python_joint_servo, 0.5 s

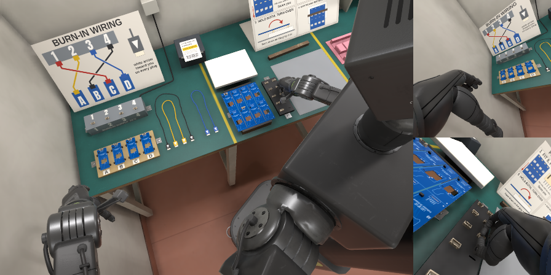R joints -31 22 3 115 -7 -54 47, 332 -344 810, 3 -2 -100, 87 -50 3, 0, tips 15 31 89, 16 46 91, 6 37 59, -8 34 53, -17 33 48. L joints 31 109 -34 129 79 -47 39, 413 385 1157, 0 0 -100, -100 0 0, 81, tips 13 10 103, 18 -89 104, 3 -90 105, -11 -90 102, -24 -88 86. Torso joints 842. Base. Camera 113 267 1738, 33 -26 -91, -76 -65 -9
right.servo_j([-0.535, 0.385, 0.051, 2.001, -0.124, -0.938, 0.825])
right.gripper.move(0.000)
right.move_thumb(0.015, 0.031, 0.089)
right.move_index(0.016, 0.046, 0.091)
right.move_middle(0.006, 0.037, 0.059)
right.move_ring(-0.008, 0.034, 0.053)
right.move_little(-0.017, 0.033, 0.048)
left.servo_j([0.538, 1.894, -0.594, 2.251, 1.378, -0.826, 0.673])
left.gripper.move(0.081)
left.move_thumb(0.013, 0.010, 0.103)
left.move_index(0.018, -0.089, 0.104)
left.move_middle(0.003, -0.090, 0.105)
left.move_ring(-0.011, -0.090, 0.102)
left.move_little(-0.024, -0.088, 0.086)
torso.move(0.842)
base.move(0.000, 0.000, 0.000)

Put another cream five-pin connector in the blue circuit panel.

right.servo_j([-0.433, 0.341, 0.003, 2.079, -0.138, -1.079, 0.814])
right.move_thumb(0.015, 0.035, 0.088)
right.move_index(0.017, 0.043, 0.089)
right.move_middle(0.006, 0.037, 0.055)
right.move_ring(-0.008, 0.034, 0.049)
right.move_little(-0.018, 0.034, 0.044)
left.servo_j([0.538, 1.893, -0.593, 2.250, 1.378, -0.827, 0.672])
